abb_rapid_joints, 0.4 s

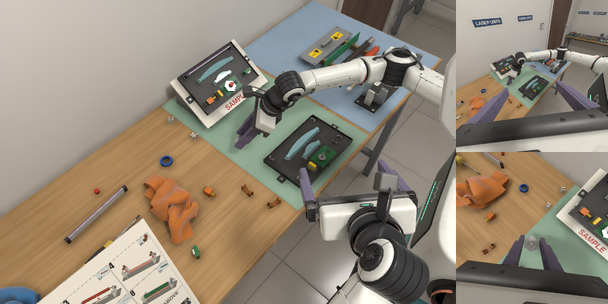R joints 79 30 -80 83 -113 69 29, 634 -107 81, 43 19 -88, 42 -91 1, 41. L joints 76 53 -17 144 -76 81 42, 307 74 391, 43 -75 -50, -82 -56 13, 128. Torso joints 341. Base. Camera 267 499 963, 34 -49 -80, -84 -54 -2
T_ROB_R: MoveAbsJ [79.4,30.2,-80.2,83.1,-113.2,68.9,28.8], vmax, fine, tool0;
T_ROB_R: g_MoveTo 40.7;
T_ROB_L: MoveAbsJ [75.8,52.7,-16.5,143.5,-75.6,81.2,42.3], vmax, fine, tool0;
T_ROB_L: g_MoveTo 128.0;
Set_torso [341.4];
Set_base [0.0,0.0,0.0];

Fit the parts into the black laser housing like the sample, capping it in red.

T_ROB_R: MoveAbsJ [77.1,43.1,-80.6,109.6,-121.5,78.0,56.5], vmax, fine, tool0;
T_ROB_R: g_MoveTo 28.9;
T_ROB_L: MoveAbsJ [75.9,52.7,-16.6,143.6,-75.7,81.3,42.5], vmax, fine, tool0;
Set_base [0.1,0.0,0.0];
